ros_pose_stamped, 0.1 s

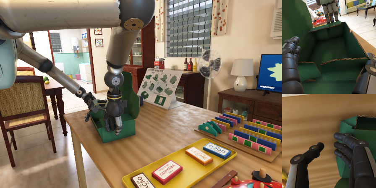R 429 -135 81, 0 13 -99, 3 99 13, 22, tips 0 -21 145, 23 20 147, 0 19 147, -23 19 147. L 472 131 77, -4 -99 -11, -94 7 -34, 126, tips 0 92 135, 23 -73 147, 0 -73 146, -23 -81 143. Base. Camera 151 -751 411, 55 80 -25, 82 -58 -4
right_pose: {position: {x: 0.4294, y: -0.1353, z: 0.0815}, orientation: {x: -0.016, y: -0.998, z: -0.067, w: 0.001}}
right_gripper: {position: 0.0219}
right_thumb: {thumb_x: 0.0000, thumb_y: -0.0207, thumb_z: 0.1447}
right_index: {index_x: 0.0230, index_y: 0.0196, index_z: 0.1468}
right_middle: {middle_x: 0.0000, middle_y: 0.0189, middle_z: 0.1467}
right_ring: {ring_x: -0.0230, ring_y: 0.0188, ring_z: 0.1466}
left_pose: {position: {x: 0.4722, y: 0.1314, z: 0.0770}, orientation: {x: 0.416, y: -0.619, z: 0.539, w: 0.393}}
left_gripper: {position: 0.1261}
left_thumb: {thumb_x: 0.0000, thumb_y: 0.0916, thumb_z: 0.1345}
left_index: {index_x: 0.0230, index_y: -0.0730, index_z: 0.1465}
left_middle: {middle_x: 0.0000, middle_y: -0.0731, middle_z: 0.1465}
left_ring: {ring_x: -0.0230, ring_y: -0.0811, ring_z: 0.1429}
base: {forward: 0.0000, left: 0.0000, turn_left: 0.000}

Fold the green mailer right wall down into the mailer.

right_pose: {position: {x: 0.4303, y: -0.1349, z: 0.0810}, orientation: {x: -0.016, y: -0.998, z: -0.067, w: 0.002}}
right_gripper: {position: 0.0225}
right_thumb: {thumb_x: 0.0000, thumb_y: -0.0207, thumb_z: 0.1446}
right_index: {index_x: 0.0230, index_y: 0.0194, index_z: 0.1466}
right_middle: {middle_x: 0.0000, middle_y: 0.0197, middle_z: 0.1466}
right_ring: {ring_x: -0.0230, ring_y: 0.0190, ring_z: 0.1466}
left_pose: {position: {x: 0.4731, y: 0.1340, z: 0.0691}, orientation: {x: 0.437, y: -0.606, z: 0.522, w: 0.411}}
left_gripper: {position: 0.1259}
left_thumb: {thumb_x: 0.0000, thumb_y: 0.0781, thumb_z: 0.1416}
left_index: {index_x: 0.0230, index_y: -0.0646, index_z: 0.1490}
left_middle: {middle_x: 0.0000, middle_y: -0.0647, middle_z: 0.1489}
left_ring: {ring_x: -0.0230, ring_y: -0.0753, ring_z: 0.1449}
base: {forward: 0.0002, left: 0.0001, turn_left: 0.000}
